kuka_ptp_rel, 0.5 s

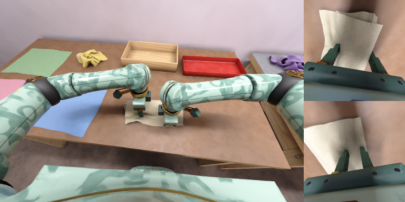R joints 85 24 -97 121 99 -105 42, 374 -54 16, 9 0 -100, -100 -1 -9, 29. L joints 75 25 -81 109 106 -117 33, 424 70 16, -1 1 -100, 100 5 -1, 73. Torso joints 261. Base. Camera 168 4 481, 54 3 -84, 6 -100 0

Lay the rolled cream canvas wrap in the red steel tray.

L: PTP_REL {A1 0.03, A2 0.01, A3 -0.04, A4 0.17, A5 -0.16, A6 0.02, A7 0.14}
L: GRIP(64.1)
